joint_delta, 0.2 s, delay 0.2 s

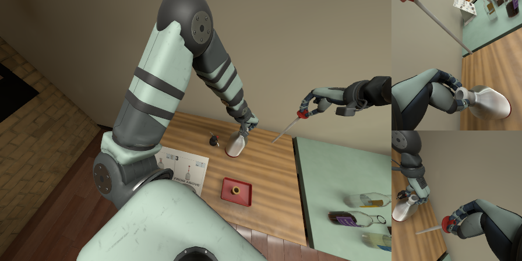R joints 139 20 45 88 24 -31 -52, 562 -55 440, 0 0 -100, 65 76 0, 5, tips 12 29 105, 20 48 105, 5 47 105, -9 36 46. L joints 136 4 18 113 2 9 -23, 512 76 259, 0 0 -100, -87 49 1, 30, tips 12 -17 105, 18 -58 105, 3 -61 106, -10 -54 102. Torso joints 815. Base. Head 40 58. Camera 108 44 774, 41 34 -85, 64 -77 0

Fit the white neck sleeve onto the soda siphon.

R500500500501500500500495t502514495i498490496m500495497r500500500 L450492493488492539490485t502486497i499507498m501507498r500501500 E499500
